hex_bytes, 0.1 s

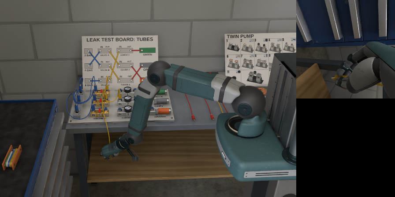R -180 1143 1350, -8 82 56, -98 3 -19, 4, tips 16 35 124, 23 51 124, 7 57 125. Base. Camera 1797, 0 52 86, 100 0 0

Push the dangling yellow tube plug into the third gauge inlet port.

7C77FF7207E87FE7DDFFF800800800800800800800800800800800800
